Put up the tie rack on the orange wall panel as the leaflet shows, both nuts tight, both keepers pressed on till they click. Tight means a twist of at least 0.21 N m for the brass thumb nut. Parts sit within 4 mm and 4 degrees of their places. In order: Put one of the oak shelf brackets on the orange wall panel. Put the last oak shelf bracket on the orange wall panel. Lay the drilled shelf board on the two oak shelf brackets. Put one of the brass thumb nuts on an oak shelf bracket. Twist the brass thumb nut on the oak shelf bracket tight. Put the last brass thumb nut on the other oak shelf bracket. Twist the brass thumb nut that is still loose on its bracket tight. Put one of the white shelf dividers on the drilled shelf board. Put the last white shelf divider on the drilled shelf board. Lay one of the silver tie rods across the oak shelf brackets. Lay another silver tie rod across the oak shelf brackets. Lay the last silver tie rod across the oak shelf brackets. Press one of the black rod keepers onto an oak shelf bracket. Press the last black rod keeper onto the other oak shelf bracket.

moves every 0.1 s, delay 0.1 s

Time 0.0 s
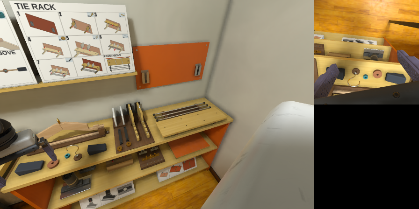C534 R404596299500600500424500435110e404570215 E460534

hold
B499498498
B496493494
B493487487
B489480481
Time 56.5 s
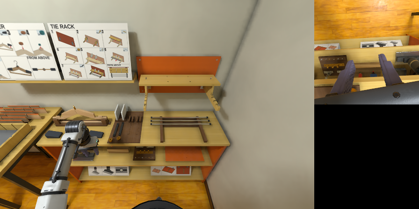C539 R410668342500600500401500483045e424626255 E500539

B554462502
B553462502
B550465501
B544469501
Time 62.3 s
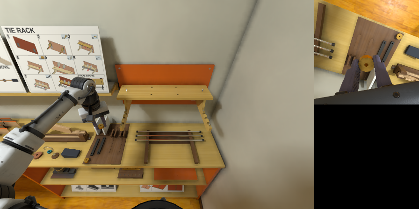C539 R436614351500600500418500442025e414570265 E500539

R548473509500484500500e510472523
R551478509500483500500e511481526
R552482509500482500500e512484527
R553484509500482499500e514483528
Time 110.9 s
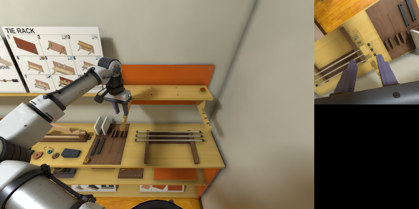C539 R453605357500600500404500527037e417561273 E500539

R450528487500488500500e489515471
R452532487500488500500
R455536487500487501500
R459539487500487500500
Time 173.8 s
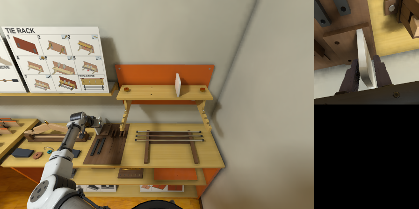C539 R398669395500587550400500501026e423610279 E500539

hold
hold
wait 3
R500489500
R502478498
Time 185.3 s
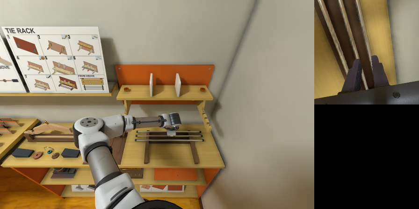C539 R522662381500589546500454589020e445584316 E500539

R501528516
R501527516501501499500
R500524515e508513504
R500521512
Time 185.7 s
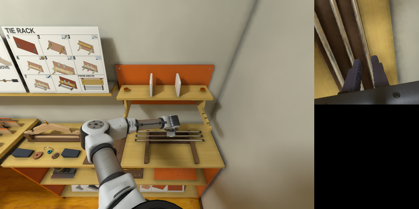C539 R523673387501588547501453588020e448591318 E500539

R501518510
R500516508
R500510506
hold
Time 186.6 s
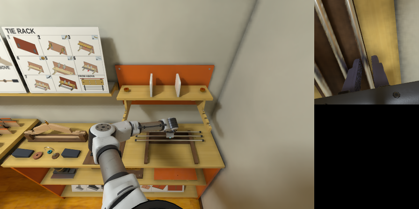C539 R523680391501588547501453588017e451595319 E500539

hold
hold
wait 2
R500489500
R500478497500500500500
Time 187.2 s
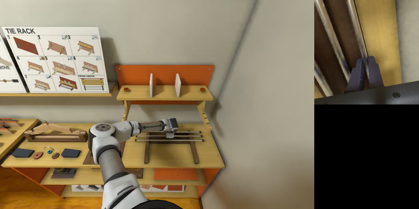C539 R523679391501588547501453588009e450594319 E500539

R499470486498500500500
R498469474496500500500e487475494
R496467463494499500500
R496465456492499500500
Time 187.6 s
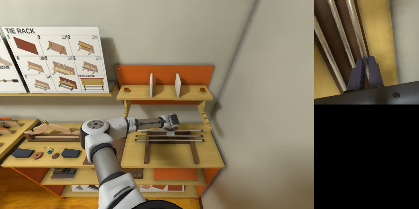C539 R522667382501590544501456590009e445585316 E500539

R496465452492500500500
R496465451492500501500
R496466450492500501500e485474485
R497466450492500500500e487473485
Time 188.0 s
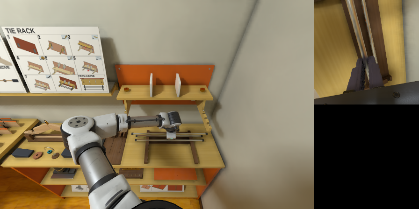C539 R520652363500594534500466594009e438575310 E500539

R497467450492500500500e485476483
R496466451493500500500e488478483
R495463455493500500500e488477481
R495456462494500500500e490474481
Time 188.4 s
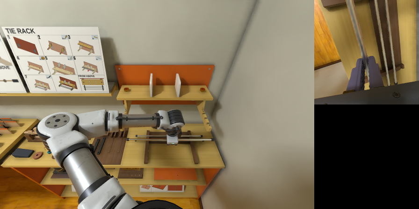C539 R518636342500597524500476597009e433566303 E500539

R494449473e491472480
R493445484497500500500
R492443496
R492445507500500500500
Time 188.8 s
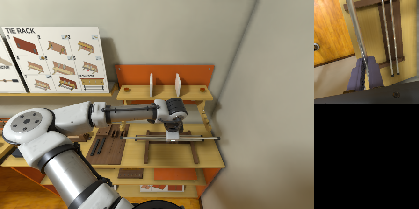C539 R516617337500598521500479598009e430556296 E500539

R493457526503500500500e502484495
R494473544506500500500e507490504
R495487556507500500500e509497511
R496494557508500500500e509503514
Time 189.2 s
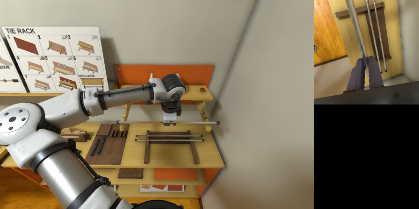C539 R513605355500596528500472596009e432552296 E500539

R497497548507500500500e508504513
R498498536506500500500e506504510
R498499520e503502505
R499500508
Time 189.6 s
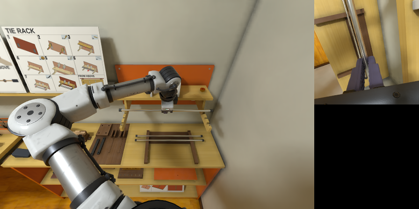C539 R512604367500594534501466594009e434553300 E500539

hold
hold
hold
R500504502503500500500
R499507504507500500500
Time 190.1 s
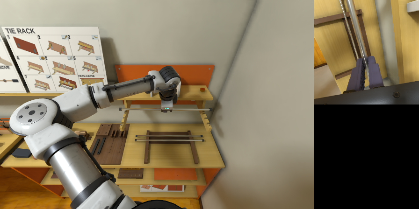C539 R512604367500594534500466594009e434554300 E500539

R498510505508500500500
R498509505508500499500
R499510504507500499500
R500510502505500499500
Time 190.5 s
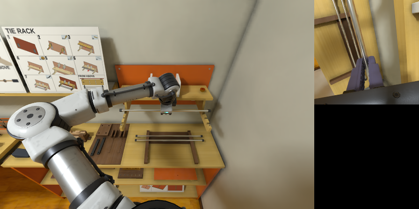C539 R511608369501590544500456590009e432556299 E500539

R500511501503500500500
R500510500
R500510500e501501501
R500509500
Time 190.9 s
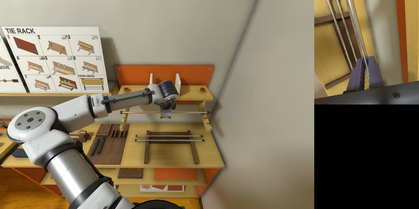C539 R511613370501588548500452588009e431558299 E500539

R500506500
hold
hold
R500500500500500500515
R500500500500500500511
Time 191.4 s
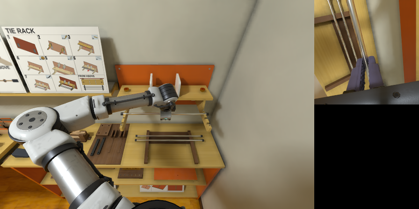C539 R511614370501588548500452588009e431559299 E500539

hold
hold
hold
hold
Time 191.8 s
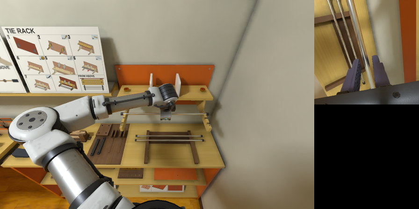C539 R512614370501588548500452588020e431559299 E500539

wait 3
R500491493
R499484485
R499494474
R499515467499500501500e491501488
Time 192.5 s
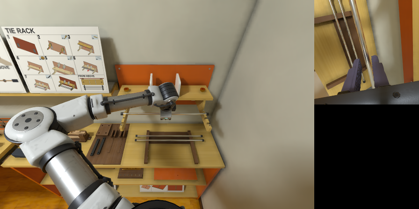C539 R511610366501588548500452588020e430557296 E500539

R501535471e492510494
R503545481e496517502
R504550487e500525508
R505551490e502526510
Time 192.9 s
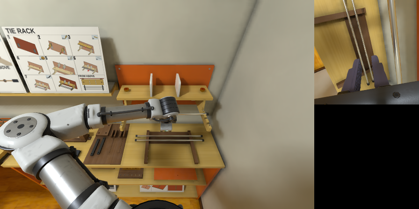C539 R512624356501588547501453588020e428563296 E500539

R507551496e504527513
R509550503e509529517
R512547514e513530521
R513543523e517527523
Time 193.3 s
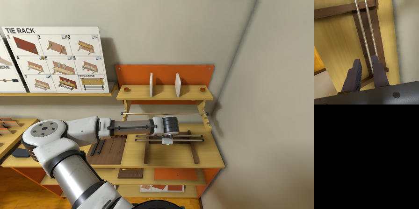C539 R515645355501588547501453588020e431574302 E500539

R514535531
R513529533
R512522529
R508515523
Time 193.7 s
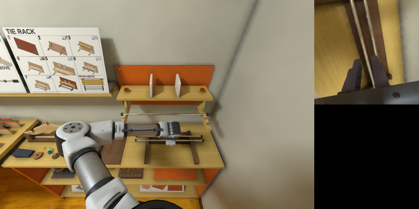C539 R521660367500588547501453588020e439584311 E500539

R505507513500500500500
hold
R500500500
hold
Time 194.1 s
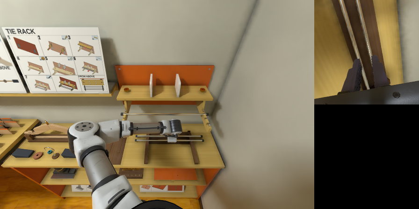C539 R523663371500588547501453588020e441585312 E500539

hold
R500510507
R500520514
R500528518500499500500
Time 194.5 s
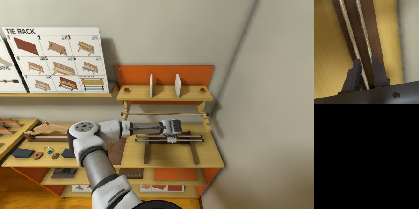C539 R522665373500588547501453588020e442588313 E500539

R500527518e510513507
R500524515
R500520512
R500518510
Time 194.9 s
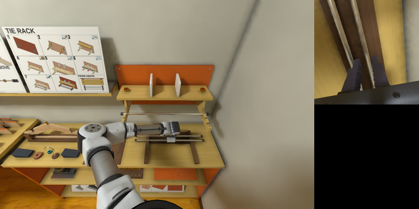C539 R522675379500588547500453588020e446592315 E500539

R500517509
R500511506
hold
R500500500500500500480
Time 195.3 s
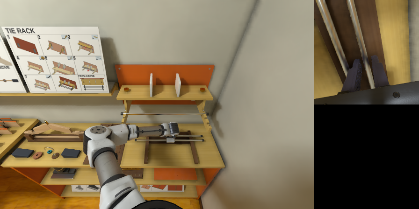C539 R522680382500588547500453588020e447595316 E500539

hold
hold
hold
hold
hold
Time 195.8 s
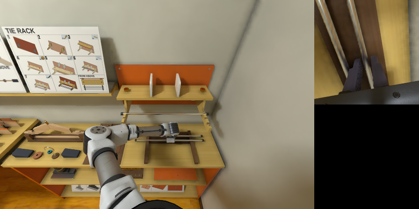C539 R522680382500588547500453588009e447595316 E500539

hold
hold
R500490499
R499481495
R495481480498500500500
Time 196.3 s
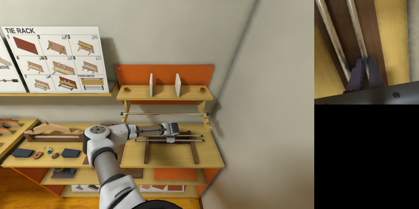C539 R522677381500588547500453588009e446593316 E500539

R492490463496500500500e483488488
R489497449494500500500
R488498443493500500500
R488492442492500500500
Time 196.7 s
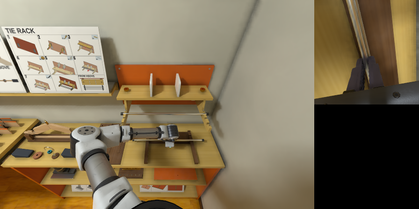C539 R518674363500591541500459591009e438590309 E500539

R489482445492500500500e479483480
R492469453492500500500e484475484
R496457462492500500500e488468488
R499448473492500500500
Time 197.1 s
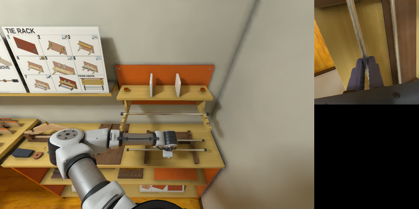C539 R515663345500595531500469595009e431581302 E500539

R501444481493500500500
R501442487494500500500
R501441489495500500500
R500441492496500500500e500466491
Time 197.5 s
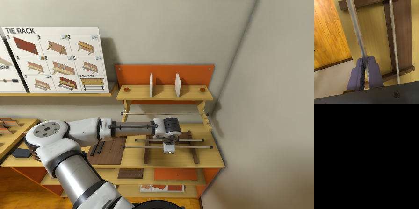C539 R515640338500597523500477597009e429568299 E500539

R499440493e500467489
R498440495e500471488
R498440498e500474488
R497443506501500500500e502476491
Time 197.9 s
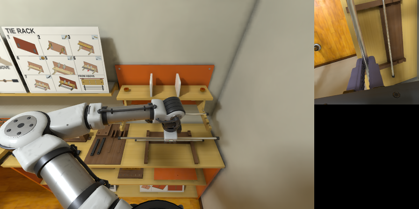C539 R514616336500598521500479598009e429556294 E500539

R496449516503500500500e503480494
R495470534506500500500e504491501
R495491548508500500500e506501509
R496504548508500500500e505506511
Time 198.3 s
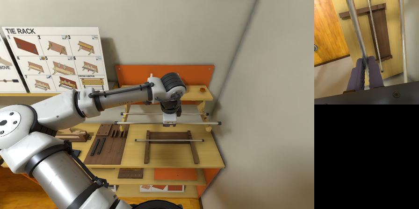C539 R512603348500596528500472596009e430552294 E500539

R498505537507500500500e503505508
R499503520505500500500
R500501508
hold
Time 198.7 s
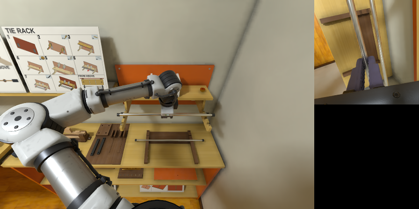C539 R511604358500594534500466594009e431553296 E500539

hold
hold
R499503503503500500500
R499507505506500500500
R499510506508500500500
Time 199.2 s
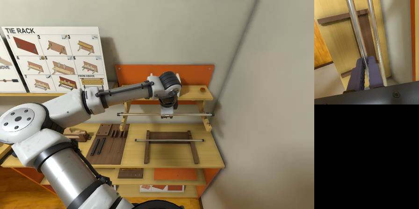C539 R511606359500593538500462593009e431554296 E500539

R500510506508499500500
R499510505506500500500
R500509504505500500500
R499510502
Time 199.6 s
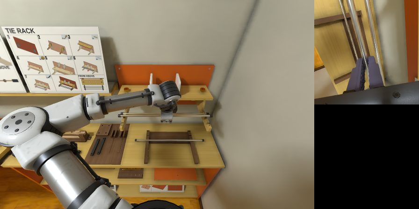C539 R511610361500589546500454589009e430556295 E500539

R500510501
R500510500
R500509500e500502501
R500506500e500499500
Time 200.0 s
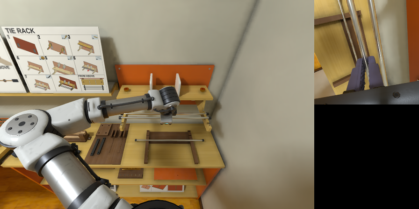C539 R511614361500588547500453588009e429558296 E500539

hold
hold
R500500500500500500515
R500500500500500500511
hold
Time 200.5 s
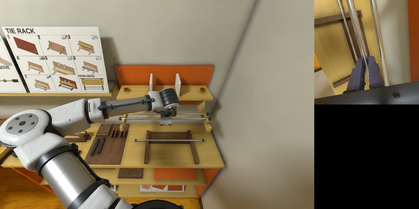C539 R511614361500588547500453588009e429558296 E500539

hold
hold
hold
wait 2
R501490492
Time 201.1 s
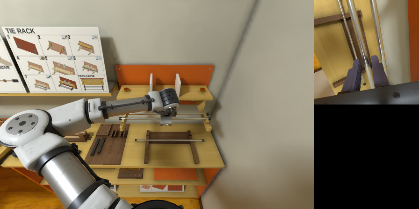C539 R511614361500588547500453588020e429558296 E500539

R503484483
R509498474
R515522472
R517543479e507513515
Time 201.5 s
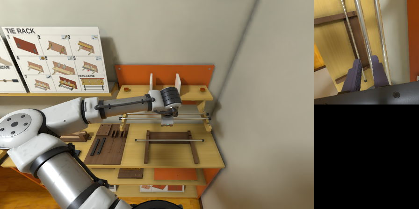C539 R513613354500588547500453588020e429557295 E500539

R514552488e510518519
R512556494
R512556497
R511555503
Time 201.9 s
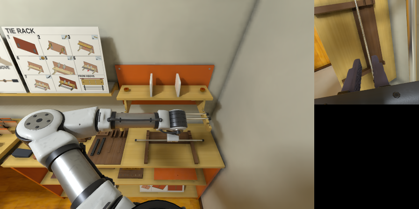C539 R519633349500588547500453588020e433567303 E500539

R509553511
R505549521e510529514
R502543528e510523512
R500532529
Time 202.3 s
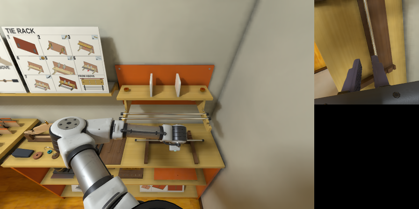C539 R522654354500588547500453588020e438579310 E500539

R499521525
R499510515
hold
hold
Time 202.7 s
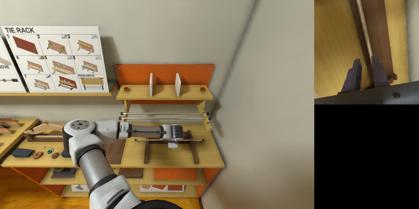C539 R522662363500588547500453588020e439582311 E500539

hold
hold
R500510506500501500500
R500520513
R500527518
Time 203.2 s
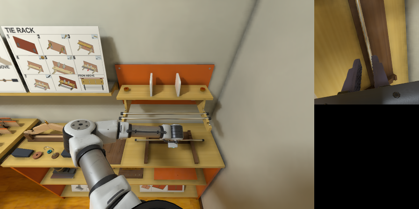C539 R522664364500588547501453588020e440584312 E500539

R500527518
R500525515e506513504
R500521512e505511503
R500518510e505509503
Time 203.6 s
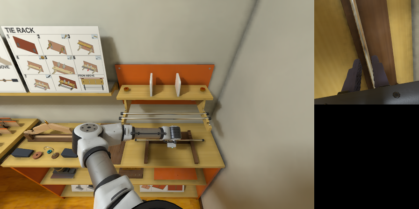C539 R522675370500589547501453589020e443590314 E500539

R500516509e504510502
R500510506e503504502
hold
hold
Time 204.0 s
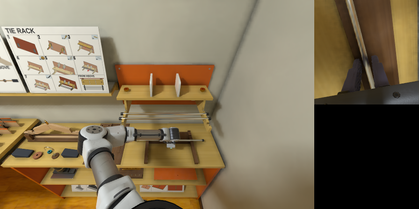C539 R522680373500589547501453589020e445592315 E500539

R500500500501500500480
hold
hold
hold
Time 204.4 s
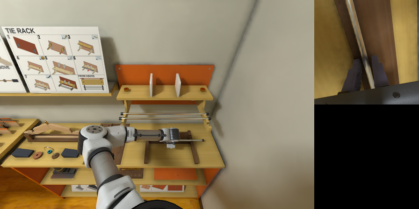C539 R522680373500588547501453588020e445593315 E500539

hold
hold
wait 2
R500490499
R499481496499500500500
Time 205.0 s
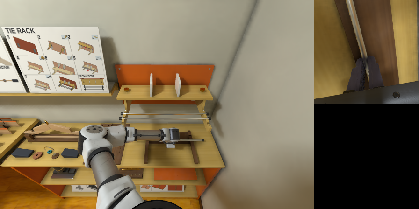C539 R522680373500588547501453588009e444592315 E500539

R495481483497500500500
R490489468495500500500
R487495455494500500500e480490483
R486495449492500500500e481489482
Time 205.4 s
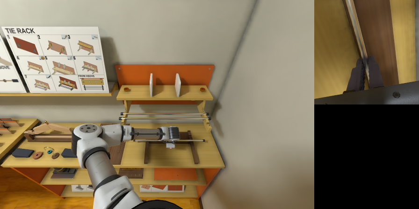C539 R520674365500590543501457590009e439588310 E500539

R488486450492500500500e481482482
R491474455491500500500
R496460467492500500500
R501451478493500500500
